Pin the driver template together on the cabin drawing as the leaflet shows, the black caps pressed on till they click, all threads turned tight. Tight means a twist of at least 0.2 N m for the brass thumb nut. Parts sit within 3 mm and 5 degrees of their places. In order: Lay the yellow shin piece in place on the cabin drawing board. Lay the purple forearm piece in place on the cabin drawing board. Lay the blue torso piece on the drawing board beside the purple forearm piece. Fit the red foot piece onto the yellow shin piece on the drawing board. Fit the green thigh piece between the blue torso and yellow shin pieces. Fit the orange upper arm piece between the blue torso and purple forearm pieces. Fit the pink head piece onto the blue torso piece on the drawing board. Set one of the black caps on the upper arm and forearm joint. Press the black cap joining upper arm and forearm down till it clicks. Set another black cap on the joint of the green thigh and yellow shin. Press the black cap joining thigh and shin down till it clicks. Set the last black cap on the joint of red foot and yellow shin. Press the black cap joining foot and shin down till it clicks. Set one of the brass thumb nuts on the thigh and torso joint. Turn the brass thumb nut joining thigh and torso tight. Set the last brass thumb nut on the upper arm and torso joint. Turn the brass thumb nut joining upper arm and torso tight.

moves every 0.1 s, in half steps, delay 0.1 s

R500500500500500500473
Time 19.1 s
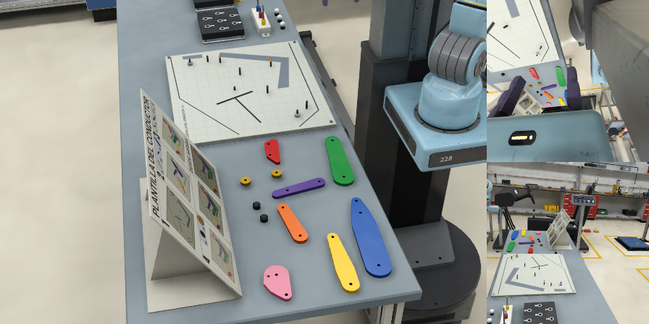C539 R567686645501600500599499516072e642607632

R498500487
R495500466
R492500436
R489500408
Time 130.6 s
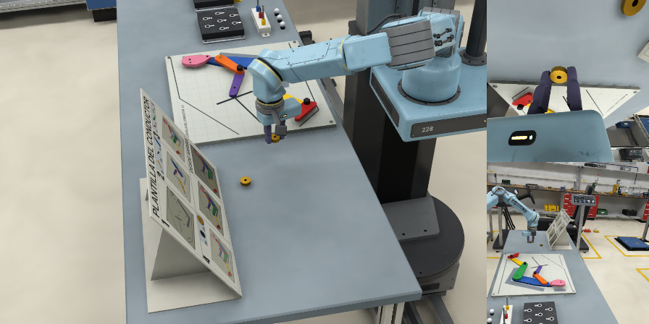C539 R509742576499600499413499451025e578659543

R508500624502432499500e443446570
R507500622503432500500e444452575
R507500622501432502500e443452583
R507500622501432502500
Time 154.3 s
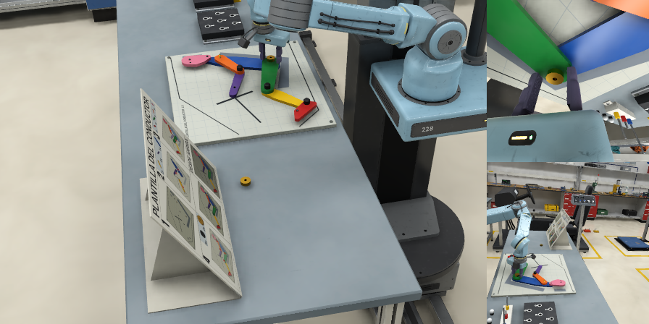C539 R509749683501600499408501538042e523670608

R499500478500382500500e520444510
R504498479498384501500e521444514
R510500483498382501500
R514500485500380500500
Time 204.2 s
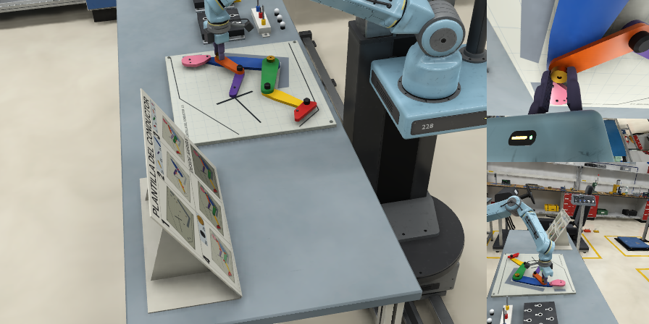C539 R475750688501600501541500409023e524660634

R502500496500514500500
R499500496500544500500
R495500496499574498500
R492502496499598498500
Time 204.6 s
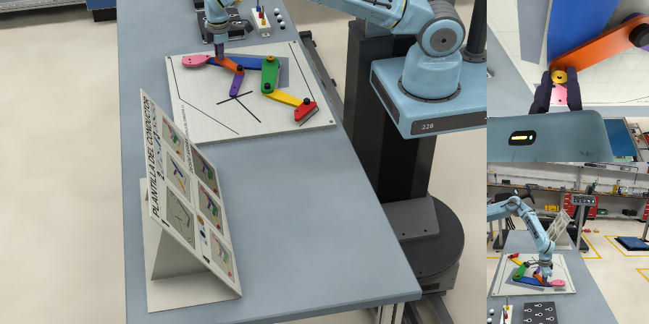C539 R475750688501600501528501404023e524661633

R490502497500610500500e482544473
R490502500500614500500e484548472
R491502502500614500500e486546481
R492502503500618500500e488546484
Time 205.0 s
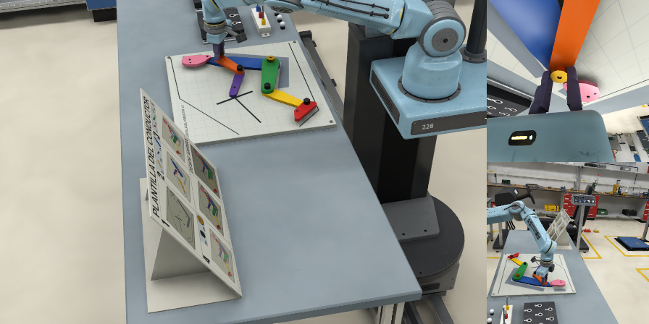C539 R473750689501600501454501411023e521669628

R495502506500618500500e489546488
R498502507500614500500e490544490
R499502508500614500500
R500502507500616500500
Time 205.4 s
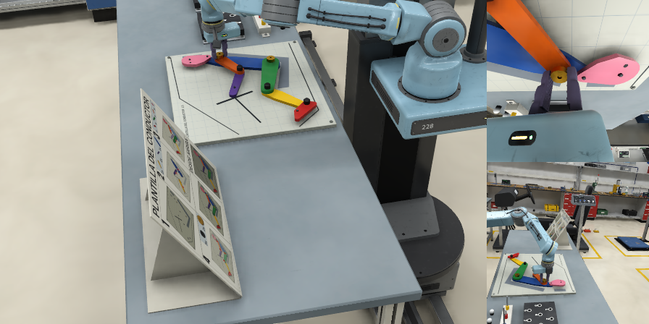C539 R471750691501600501403501476023e519678626

R503502508500616500500e494542495
R505502506500616500500e494546495
R506502505500606500500
R507500502500592500500
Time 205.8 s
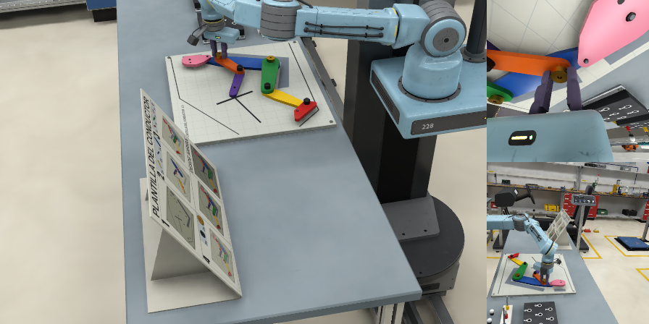C539 R472750693502600501418501557023e517687626

R506500501500578500500
R506500501500566500500
R504500499500556500500e500522493
R504500499500548500500
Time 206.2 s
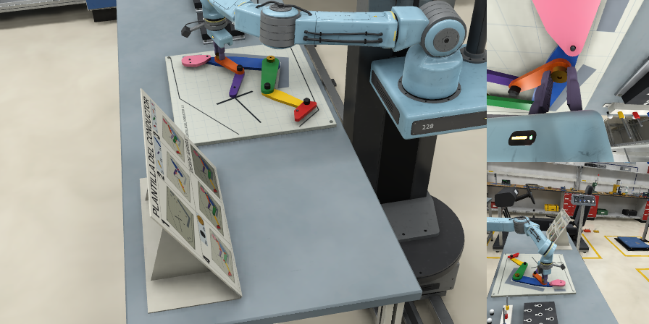C539 R473750694502600500464500593023e517691625

R503500498500534500500
R503500498500518500500
R502500499500508500500
hold
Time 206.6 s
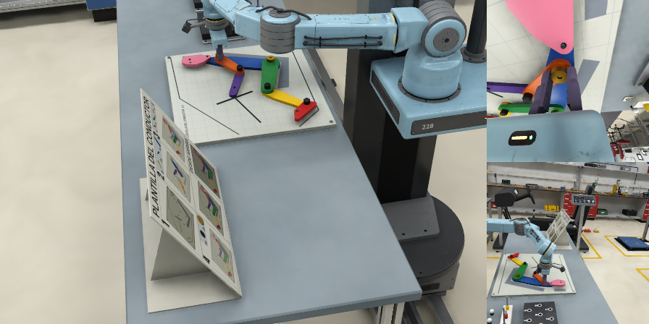C539 R474749694501600500486500599023e517694624

hold
R500500497500504500513
hold
hold
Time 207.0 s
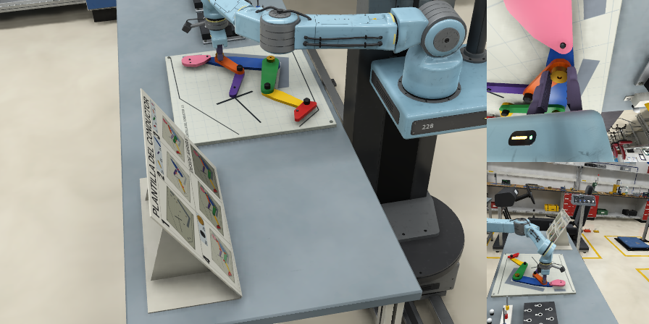C539 R474749694501600500487500599025e517694624

hold
R500498497
R500496500
R500486500
R500470500
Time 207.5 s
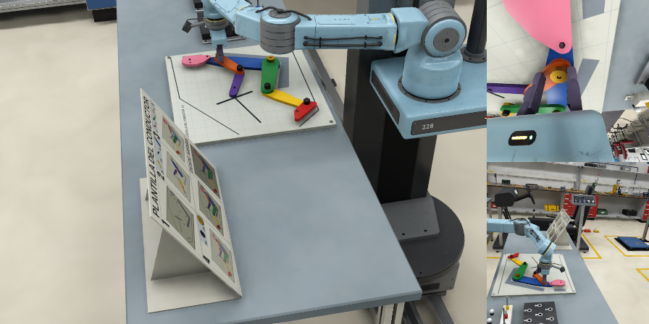C539 R474749694501600501488500599036e517694624

R503452500500500500536
R508432497
R518418491e506446485
R532412486e511440472
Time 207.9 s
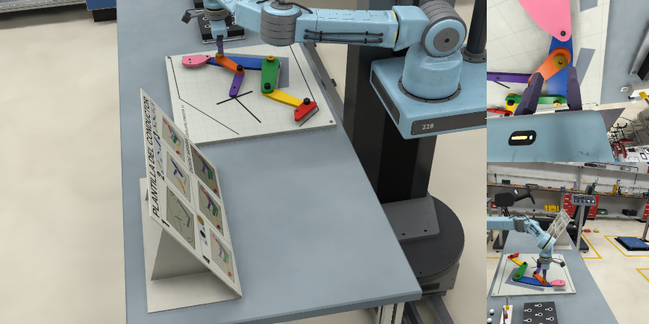C539 R475739694501600500488500599045e517687624

R541416482e515436464
R547428480e516438465
R543444480e516450468
R532462486
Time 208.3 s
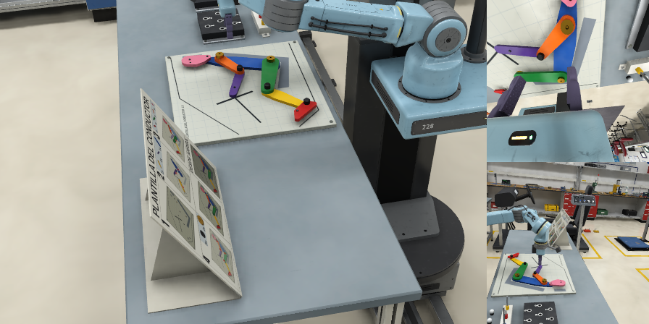C539 R483722690501600500488500599072e520673617

R518480491
R508492497
hold
hold
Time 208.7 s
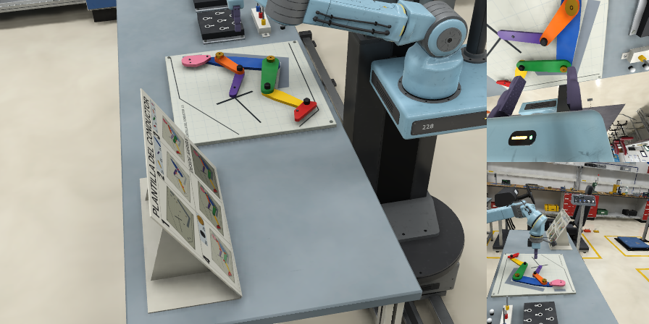C539 R488716688501600500488500599072e522668614

hold
hold
hold
hold
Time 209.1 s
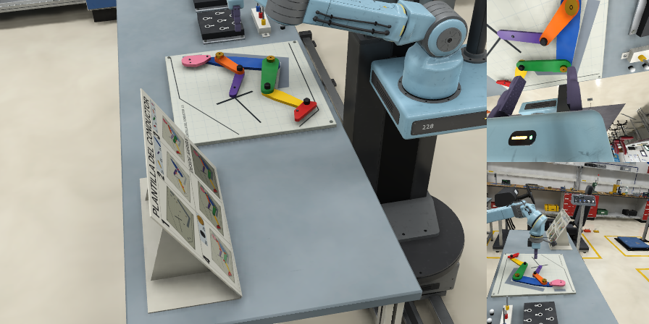C539 R488716688501600500488500599072e522668614

hold
hold
hold
hold
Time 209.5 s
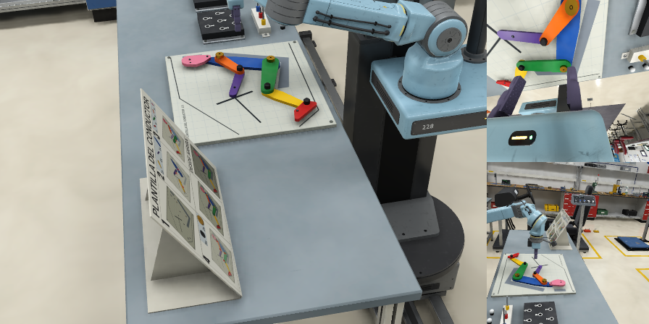C539 R488716688501600500488500599072e522668614

done
